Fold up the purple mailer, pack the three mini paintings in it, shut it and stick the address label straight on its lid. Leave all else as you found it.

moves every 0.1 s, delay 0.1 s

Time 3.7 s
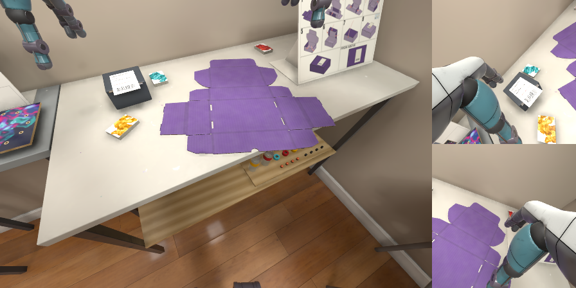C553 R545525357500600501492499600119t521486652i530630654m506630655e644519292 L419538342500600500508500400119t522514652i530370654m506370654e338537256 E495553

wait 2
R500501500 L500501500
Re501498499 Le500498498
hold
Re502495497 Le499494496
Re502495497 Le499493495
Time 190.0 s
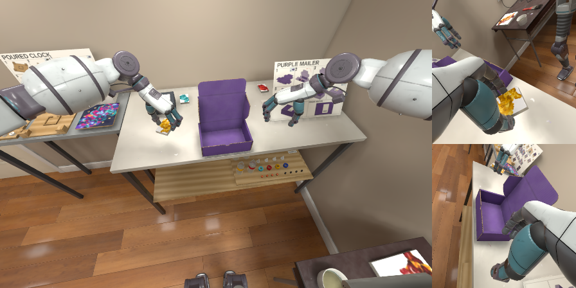C553 R565617371500600500407500536073t522511654i530605655m506605654e660545278 L447628372498600501405498530050t521478653i529408655m506407654e358563295 E496553

L545501476500484498500e497502496
L549502481500485498500e503502503
L552504485500485498500e509503511
L552504491500485499500e514503515
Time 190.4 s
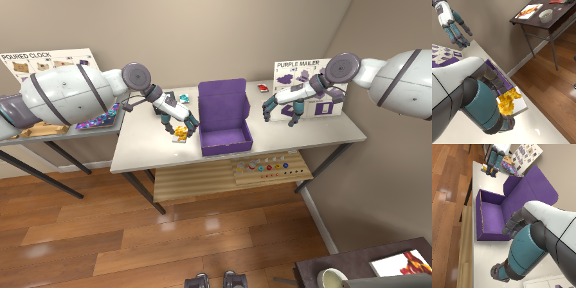C553 R565618370500600499407500536073t522511654i530605655m506605654e660545278 L466628360499600500400499507050t521478653i529408655m506407654e356563294 E496553

L551505500500485499500e520504520
L550505509500484498500e525504524
L547507519501484499500
L545508527501485499500
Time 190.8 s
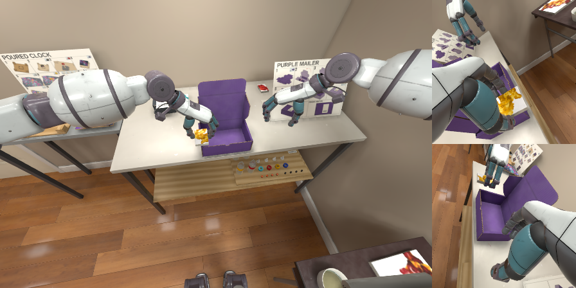C553 R565618371500600500407500536073t522511654i530605655m506605654e660545279 L487630360499600499401499484050t521478653i529408655m506407654e365564302 E496553

L545507531501485499500
L542508529501485499500e536506526
L526505519
L510501508501497500500
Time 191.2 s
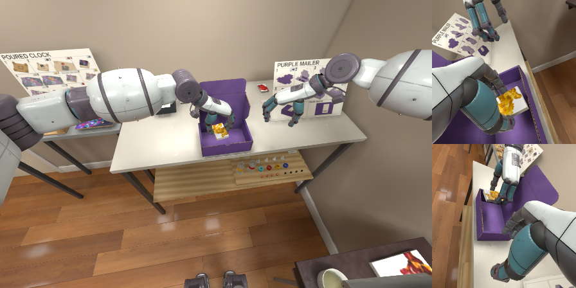C553 R565618370500600499407500536073t522511654i530605655m506605654e660545278 L506633371500600499407499463050t521478653i529408655m506407654e379567314 E496553

hold
L499500500501499499500
hold
hold
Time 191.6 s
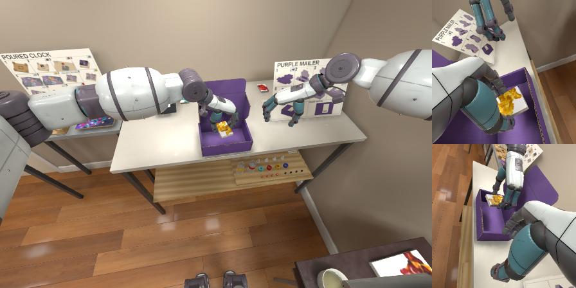C553 R565617370500600500407500536073t522511654i530605655m506605654e660545278 L508633373500600500408500460050t521478653i529408655m506407654e382567315 E496553

hold
hold
L504522505
L507543510
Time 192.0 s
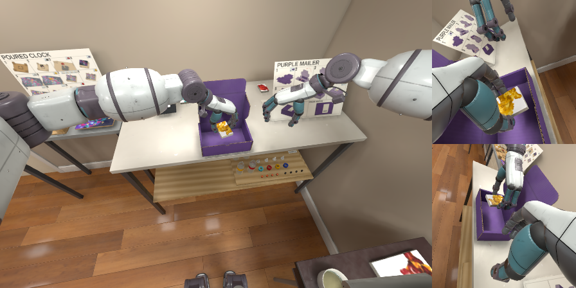C553 R565618370500600499407500536073t522511654i530605655m506605654e660545278 L508633373500600500408500460050t521478653i529408655m506407654e381567315 E496553

L506555508e515526502
L504550506
L501541502501500500500
L500529499t501488498i500508498m500504499
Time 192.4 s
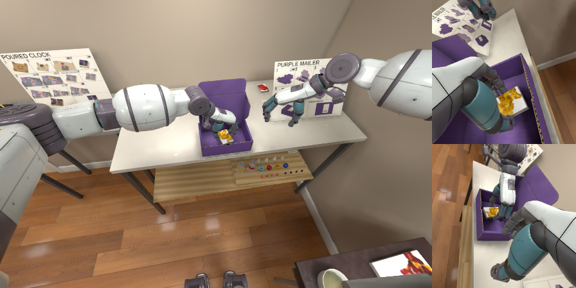C553 R565617370500600499407500536073t522511654i530605655m506605654e660545278 L510653376500600499408500460050t521478653i529408655m506407654e387576315 E496553

L499515499t500496500i500503500m500502500
L500505499t500501500i500499500m500499500
hold
Li500499500m500499500
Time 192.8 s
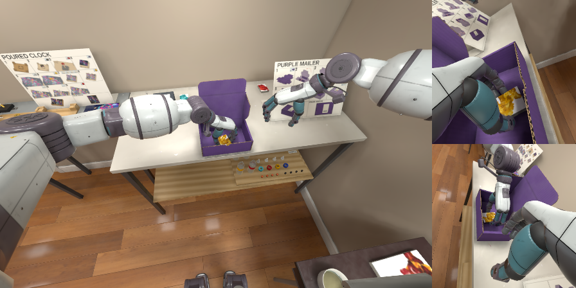C553 R565617370500600500407500536073t522511654i530605655m506605654e660545278 L511660376500600500408500460051t521479653i529407655m506407655e388581315 E496553

Lt500501500i500499500m500499500
Lt500503500i500496500m500497500
Lt500507500i500491500m500493500
Lt501508500i500489500
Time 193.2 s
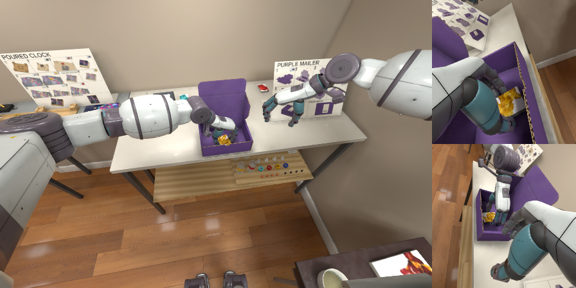C553 R565617370500600499407500536073t522511654i530605655m506605654e660545278 L511660376500600500408500460056t521481653i529405655m506404655e388581315 E496553

Lt501507500i500490500
Lt501505500i500494499
Lm500499500
Lt500501500i500501500
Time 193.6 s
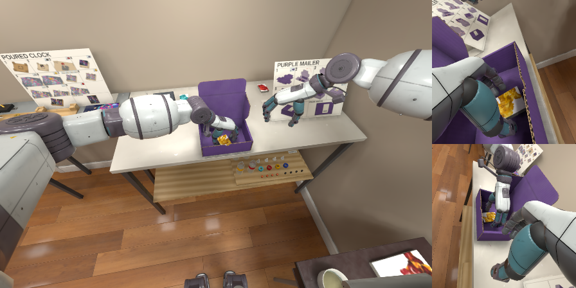C553 R565617370500600499407500536073t522511654i530605655m506605654e660545278 L511660376500600500408500460071t522488653i530394655m506399654e388581315 E496553

Lt500498500i500503500
Lt500496500m500501500
Lt500491500i500505500m500502500
Lt500486499i500508500m500504499
Lt500487499
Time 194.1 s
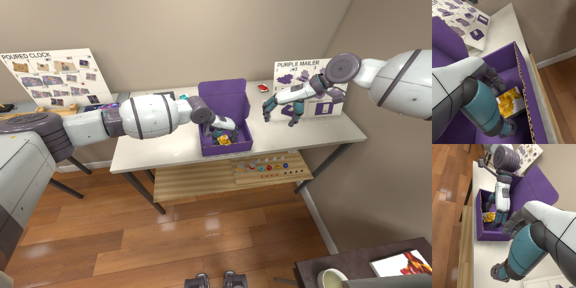C553 R565617370500600500407500536073t522511654i530605655m506605654e660545278 L510660376500600500408500460068t522487653i529397654m506399654e388581315 E496553

L500498500t499505500i500498500m500497500
L500481500500496500500t499511501m500495501
L500463499500491500500t499508501i500498501m500499501e492483501
L501453498500489500500t500504500i500498500m500498500e491478502
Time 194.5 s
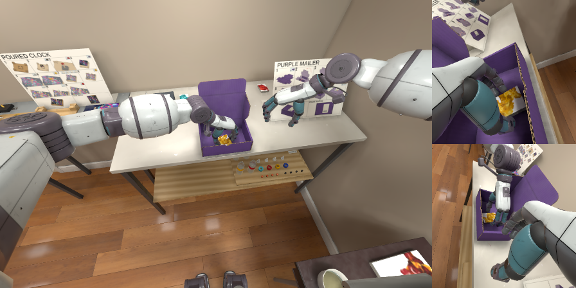C553 R565618370500600499407500536073t522511654i530605655m506605654e660545278 L510660376500600500409500459059t521480653i529401654m506400654e388580314 E496553

L500454497500489500500e492481502
L494461493500489500500t501503500i500496500m500496500e487485497
L485467488500489500500t501501500i500498500m500499500
L472476480500490500500t500503500i500496500m500497500
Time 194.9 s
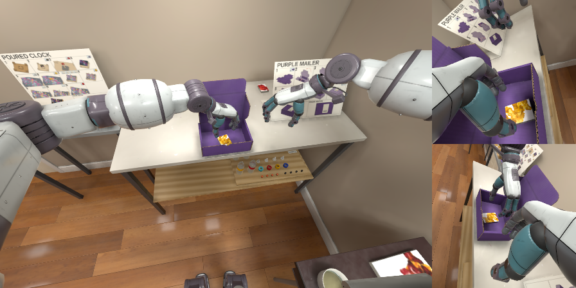C553 R565618370500600499407500536073t522511654i530605655m506605654e660545278 L509639374500600501417500444070t521487653i530397654m506397654e383572315 E496553

L460486472499490500500t500501500i500499500
L454491468499489500500t500503500i500497500m500496500
L453491469500489500500t500501500i500499500m500499500e459493464
L452493474500489500500t500503500i500497500m500497500e461490463
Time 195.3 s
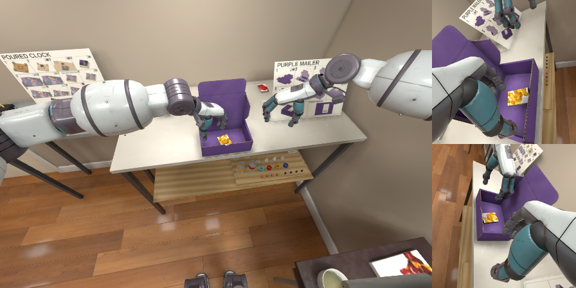C553 R565618370500600499407500536073t522511654i530605655m506605654e660545278 L494631364500600501428501431075t521490653i530394655m505394654e368570304 E496553

L450495481499489501500i500498500m500499500e463490461
L447496488499490501500t500503500i500497500m500497500e466489460
L446495496499490501500e469487461
L449496506499489500500t500503500i500497500m500497500e476489468
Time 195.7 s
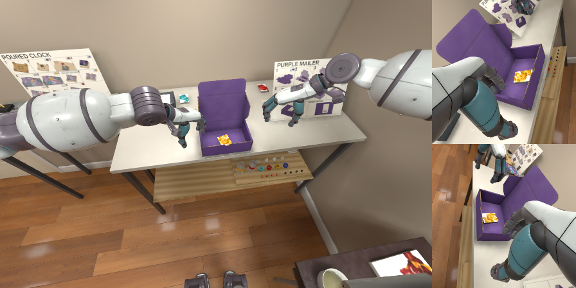C553 R565617370500600500407500536073t522511654i530605655m506605654e660545278 L473628356500600501440501420080t521492653i530392655m505392654e351565287 E496553

L455495517499489500500i500498500e484490477
L463496527499489501500t500503500i500497500m500497500e492493489
L470495535500489501500e499495499
L475498542500489501500t500503500i500498500m500498500e504498509
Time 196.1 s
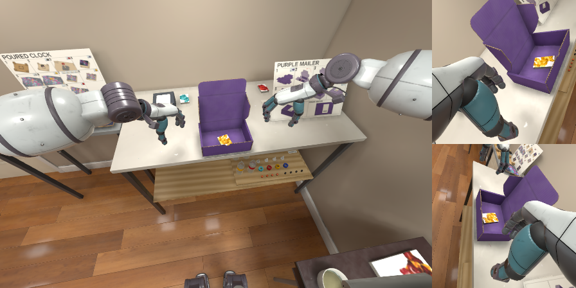C553 R565617371500600500407500536073t522511654i530605655m506605654e660545279 L454626362500600500453501411086t521495653i530389655m505389654e344562277 E496553

L478497548500489500500i500498500m500498500e508499515
L479496551500489500500t500503500i500498500m500498500e511500519
L480495553501489501500i500498500m500498500e513500521
L483498553501489501500t500502500i500498500m500498500e517502524
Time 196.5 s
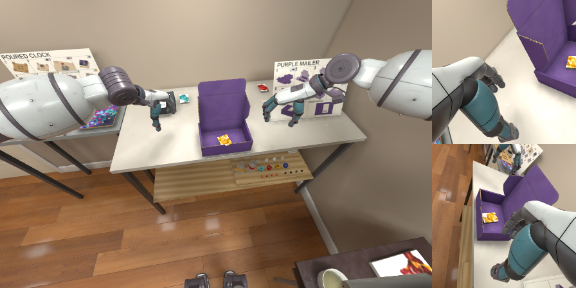C553 R565617370500600500407500536073t522511654i530605655m506605654e660545278 L443625381501600499468500405091t521498653i530386655m505386654e347561281 E496553

L488500553501489501500t500502500i500498500m500498500e520503526
L493502553501489500500t500502500i500498500m500498500e523504529
L498505553501489500500t500502500i500498500m500498500e527506532
L503508554501489501500t500502500i500498500m500498500e532508534
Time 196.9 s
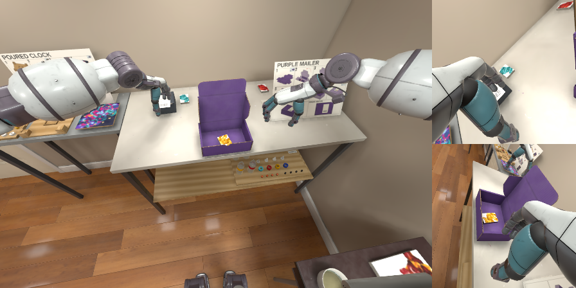C553 R565618370500600500407500536073t522511654i530605655m506605654e660545278 L438624404501600499484499401096t521501653i530384655m505384654e355562293 E496553

L507509554502489501500i500498500m501497500e537507536
L511511554502489501500t500502500i500498500e542507536
L513512554501489501500i500498500m500498500e546508536
L515513554501490501500t500502500i500498500m500498500e551507536
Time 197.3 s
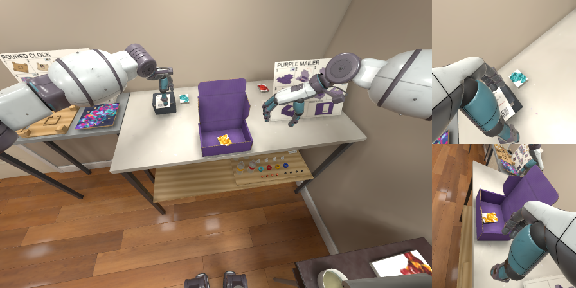C553 R565618370500600499407500536073t522511654i530605655m506605654e660545278 L440628427501600499501499400101t521503653i530382655m506381654e371564308 E496553

L515515553501489501500t500502500i500498500m500498500e555507534
L514512554502489501500i500498500m500498500e560504533
L513511551502490501500e563503530
L509508532502494502500m500499500
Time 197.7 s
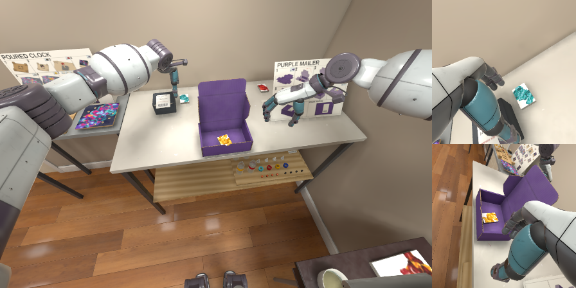C553 R565617370500600500407500536073t522511654i530605655m506605654e660545278 L445633450501600498516498401106t521505653i530379655m506379654e395566323 E496553

hold
hold
L499500499502500500500
hold
